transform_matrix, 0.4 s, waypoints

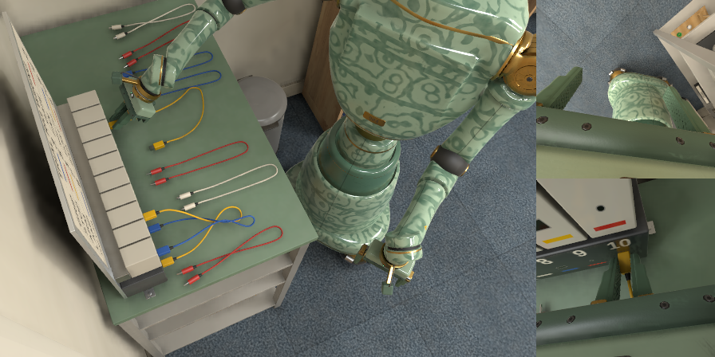R 466 -594 888, 58 -42 -70, -59 -81 0, 15. L 431 198 789, 0 0 -100, 0 -100 0, 110. Base. Camera 934 40 2041, -42 -16 -89, -50 87 8
right matrix: 0.570 -0.585 0.577 0.466 -0.410 -0.811 -0.418 -0.594 0.712 0.001 -0.702 0.888; gripper: 0.015
left matrix: 1.000 0.000 -0.001 0.431 0.000 -1.000 0.000 0.198 -0.001 0.000 -1.000 0.789; gripper: 0.110
base: 0.000 0.000 0.000

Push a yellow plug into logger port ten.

right matrix: 0.564 -0.585 0.583 0.465 -0.408 -0.811 -0.420 -0.592 0.718 -0.001 -0.696 0.888; gripper: 0.000
